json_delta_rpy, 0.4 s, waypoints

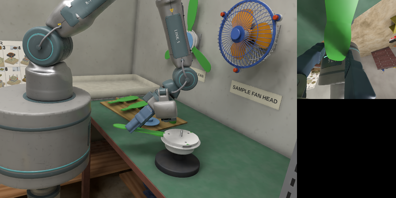R 288 -155 116, -63 17 -76, -56 -77 30, 57. Camera 34 -916 481, 36 88 -31, 93 -34 10

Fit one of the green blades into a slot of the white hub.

{"arm": {"position": {"x": 8.7, "y": -6.3, "z": -0.3}, "rotation": {"roll": -0.1, "pitch": -0.1, "yaw": -0.1}, "grip": 0.53}}
